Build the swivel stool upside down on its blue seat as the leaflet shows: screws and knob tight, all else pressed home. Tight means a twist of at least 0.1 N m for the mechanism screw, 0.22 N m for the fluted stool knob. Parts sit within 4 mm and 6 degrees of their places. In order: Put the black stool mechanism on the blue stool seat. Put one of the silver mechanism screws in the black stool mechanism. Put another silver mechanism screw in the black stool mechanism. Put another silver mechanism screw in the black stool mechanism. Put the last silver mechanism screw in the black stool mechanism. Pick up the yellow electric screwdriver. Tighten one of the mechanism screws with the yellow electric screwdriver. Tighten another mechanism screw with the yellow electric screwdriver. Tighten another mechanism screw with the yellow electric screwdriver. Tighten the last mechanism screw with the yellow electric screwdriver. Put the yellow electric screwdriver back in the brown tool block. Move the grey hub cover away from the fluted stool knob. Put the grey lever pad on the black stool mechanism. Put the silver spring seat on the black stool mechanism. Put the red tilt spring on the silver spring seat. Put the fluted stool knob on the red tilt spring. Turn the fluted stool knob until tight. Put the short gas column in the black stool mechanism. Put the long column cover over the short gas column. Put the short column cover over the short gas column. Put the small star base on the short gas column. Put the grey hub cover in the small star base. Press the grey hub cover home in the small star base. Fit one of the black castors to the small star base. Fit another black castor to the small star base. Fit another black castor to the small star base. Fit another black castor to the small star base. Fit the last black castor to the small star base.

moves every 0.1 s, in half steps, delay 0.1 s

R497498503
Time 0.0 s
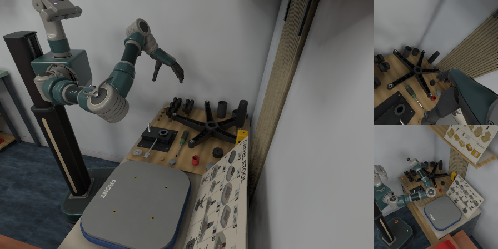C534 R481587465499600499600501505096t515488623i521606624m504606625r487607622l472604602e439579394

R497494503
R499482501e499484499
R499466501e499470499
R496454502e500462500
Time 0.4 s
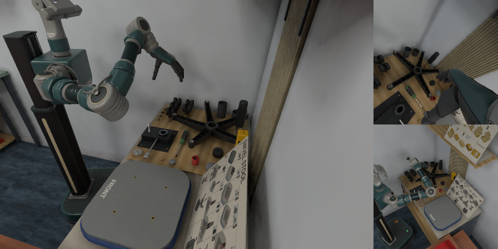C534 R481584465499600499600501505096t515488623i521606624m504606625r487607622l472604602e439577394

R496454502e500460500
R499456501e500460500
R499462501e500462497
R497458503e499458499
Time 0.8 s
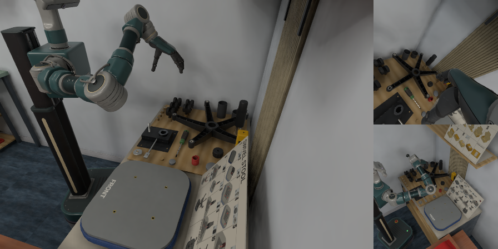C534 R481575465499600500600501505096t515488623i521606624m504606625r487607622l472604602e440568394

R497460503e499462499
R497466503e498470496
R497474503e498472496
R499482501e498478496
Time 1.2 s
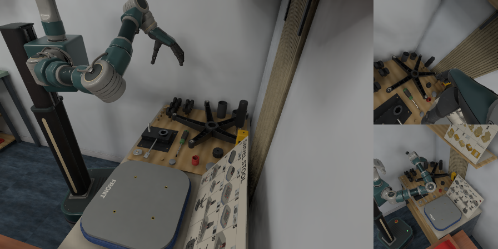C534 R481567465499600500600501505096t515488623i521606624m504606625r487607622l472604602e440560394

hold
hold
R496500502
hold
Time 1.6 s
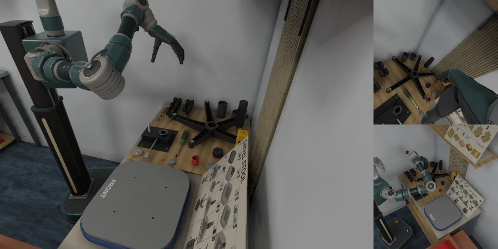C534 R481566465499600499600501505096t515488623i521606624m504606625r487607622l472604602e439557394

hold
R497498503 B503503495
B509510481
B518520463
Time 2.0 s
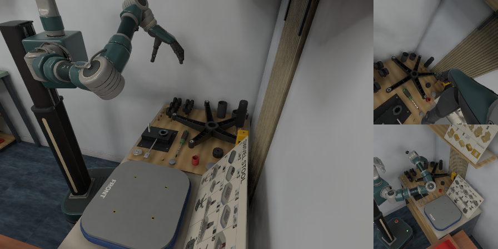C534 R481566464500600500600500504096t515488623i521606624m504606625r487607622l472604602e439557394

B526528447
B532533438
B534534435
B532532438
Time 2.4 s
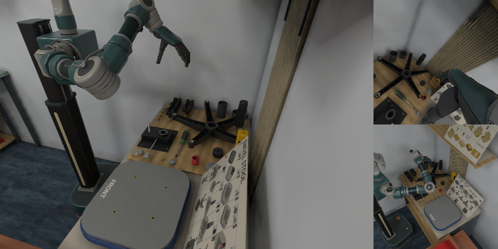C534 R489566457499600499599501488096t515488623i521606624m504606625r487607622l472604602e436557394

B526527447
B518520461
B509510480
hold
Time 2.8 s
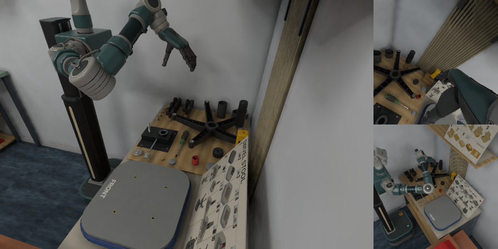C534 R494566448499600500597501474096t515488623i521606624m504606625r487607622l472604602e432557393

hold
hold
hold
hold
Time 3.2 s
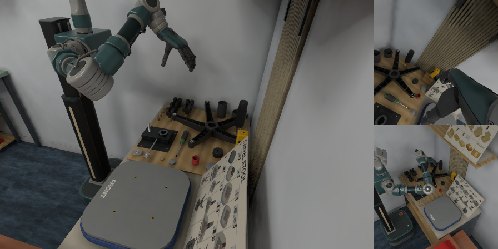C534 R493566448499600500597501474096t515488623i521606624m504606625r487607622l472604602e432557393

hold
hold
hold
R497500503
R497502506503500500500
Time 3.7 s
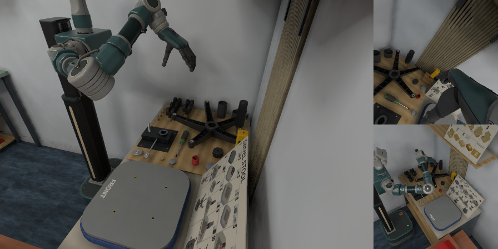C534 R493566448499600500597501474096t515488623i521606624m504606625r487607622l472604602e432557393

R495504512507502501500
R491508516512502505500e491500492
R488512522516504506500e490492493
R486512525520506507500e488494492
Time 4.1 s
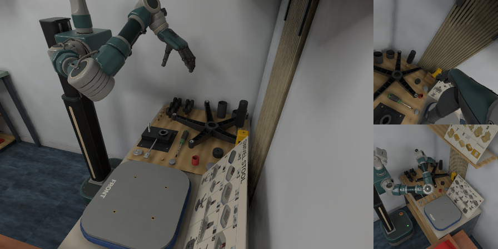C534 R493567449499600503596502473096t515488623i521606624m504606625r487607622l472604602e431558393

R483514531527508508500e484498488
R479516535533510514500e484500488
R473518540538512518500e479502484
R469518544541516520500e478504483
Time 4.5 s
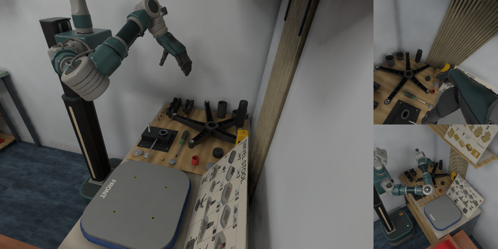C534 R489570456492597524594516469096t515488623i521606624m504606625r487607622l472604602e429557391

R463512547545522524500e473498482
R459508549550526531500e474496484
R456504549553530537500e471502482
R455498551556534545500e469504480
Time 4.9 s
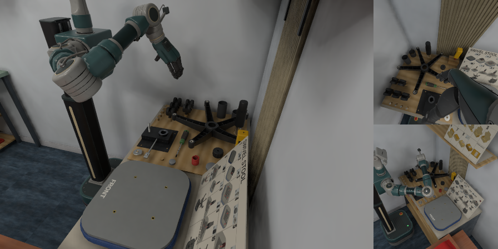C534 R483573466483584552586539466096t515488623i521606624m504606625r487607622l472604602e424556387

R455490548558540552500e466502481
R457480545560544559500e464500481
R460472542560548567500e462496482
R465466536559550575500e462502482
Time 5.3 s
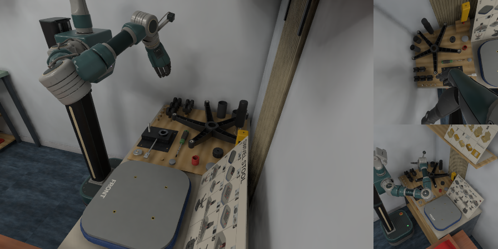C534 R472570478480542589550582472096t515488623i521606624m504606625r487607622l472604602e417556384

R473460530560550583500e461506481
R484456524560550589500e461502484
R497454519560548591500e464502486
R508456512560544591500e471508490
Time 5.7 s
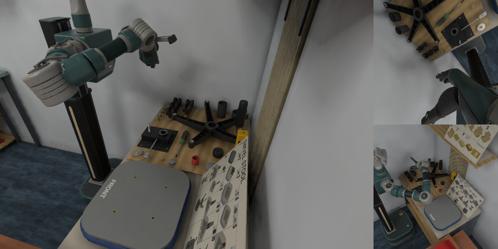C534 R468560485508494600488599506096t515488623i521606624m504606625r487607622l472604602e409556380

R522460509559540590500e474504490
R534470504557538589500e483502495
R548482500556536585500e493510496
R559498497551536578500e497506497
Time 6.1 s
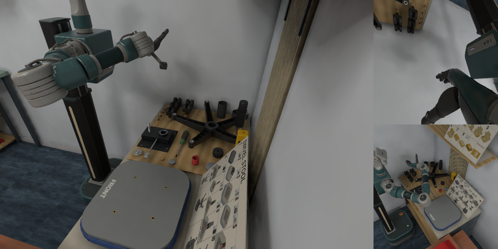C534 R474551486550474583442560555096t515488623i521606624m504606625r487607622l472604602e404556379

R568520493544536574500e503504500
R570544490538538572500e510506504
R569566489529538569500e516510503
R562590488519538568500e517510505
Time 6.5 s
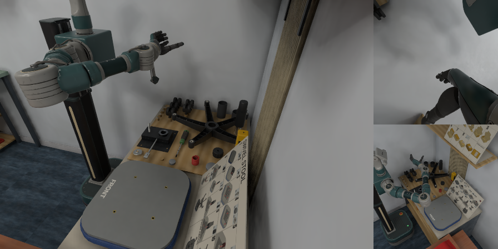C534 R489555483581488557443502582096t515488623i521606624m504606625r487607622l472604602e406557379

R550608489512536570500e517508505
R535622488504534571500e519504509
R516630488500530569500
R498634487495528568500e517502508
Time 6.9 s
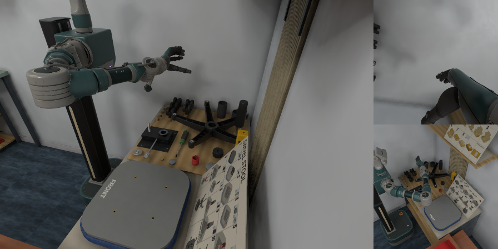C534 R500578479590529534475471592096t515488623i521606624m504606625r487607622l472604602e410558380

R480630490491524567500e517500508
R463626491490518566500e514498505
R450618490489514563500e515502508
R441604491488512559500e515500508
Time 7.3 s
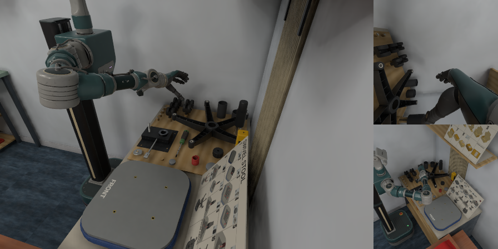C534 R496608475569570517507471595096t515488623i521606624m504606625r487607622l472604602e414559382

R435594495488508556500e515502508
R433578497489506552500e515500508
R433566497491504546500e510496504
R436552497492502542500
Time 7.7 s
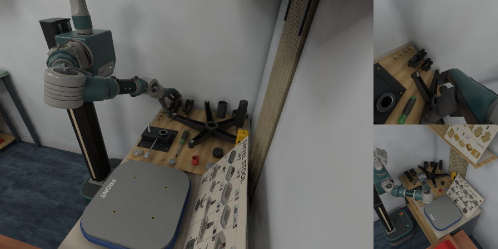C534 R484627473540592507521483596096t515488623i521606624m504606625r487607622l472604602e417560383

R440542498492502536500
R449532497493500532500
R457524500496500526500
R467516500497500519500
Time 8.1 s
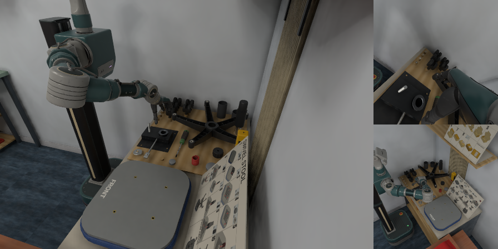C534 R468639471509600501526497596096t515488623i521606624m504606625r487607622l472604602e418560384

R477510501498500511500
R489504501
R496502502499500501500e501496501
Re503496503
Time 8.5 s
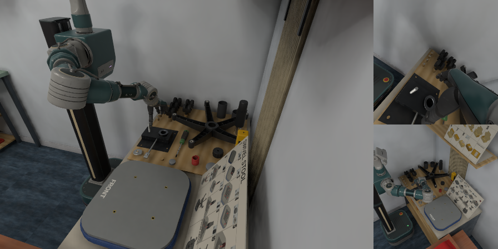C534 R463642471500600500526501596096t515488623i521606624m504606625r487607622l472604602e419561384

hold
hold
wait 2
R497498503
R496498504
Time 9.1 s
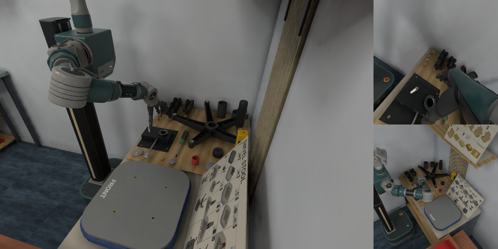C534 R463642471499600499526501596096t515488623i521606624m504606625r487607622l472604602e419560384

hold
hold
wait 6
R499520504
R499542504
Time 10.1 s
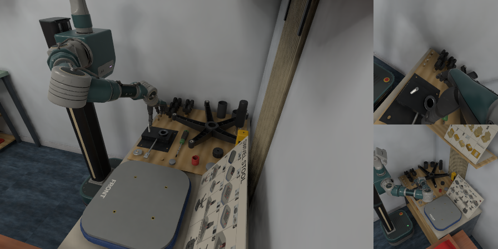C534 R463642471499600499526501596096t515488623i521606624m504606625r487607622l472604602e419560384

R497560506
R496564504e516528509
R496568504
R496566504
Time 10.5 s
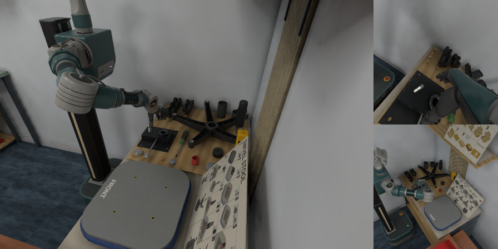C534 R463653471499600499526501597096t515488623i521606624m504606625r487607622l472604602e422566386

R497560503
R499552501
R499540501
R499528501
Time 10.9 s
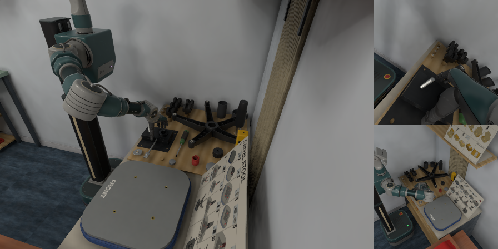C534 R462666472499600499526501597096t515488623i521606624m504606625r487607622l472604602e425573388

R497514503
R497504503
hold
hold
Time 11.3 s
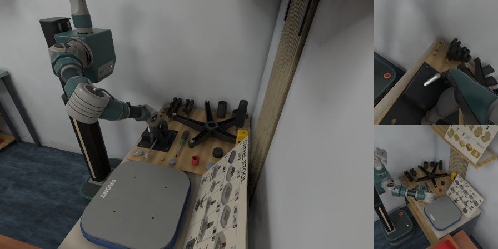C534 R462670472499600499526501596096t515488623i521606624m504606625r487607622l472604602e426575389

Rt500504501i500495501m500495500r500495500l500497502
hold
Ri500495501m500495500r500495500l500497502
Rt500507500i500494500m500495500r500495500l500496502
Rm500495500r500495500
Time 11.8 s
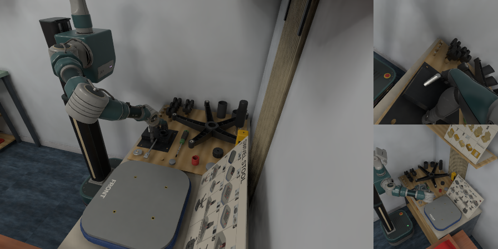C534 R462670472499600499526501597094t515492624i521600625m504601625r488602622l472601604e426575389

Rt500505500i500496500m500495500r500495500l500497501
Rt500506500i500495500m500495500r500495500
Rt500506500i500495500m500495500r500495500
Rt500506500i500501500m500495500r500495500l500496502
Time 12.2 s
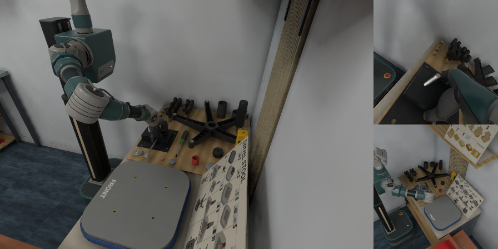C534 R462670472499600499526501597080t515499624i521594625m504595625r488595622l472597606e426575389

Rt500507501i500496501m500498500r500499500l501493503
Rt501524500i500487501m500494500r500497500
Rt502540495i500479500m500490499r500495500
Rt502545492i499477499m500488499r500493500
Rm500488499l500496502
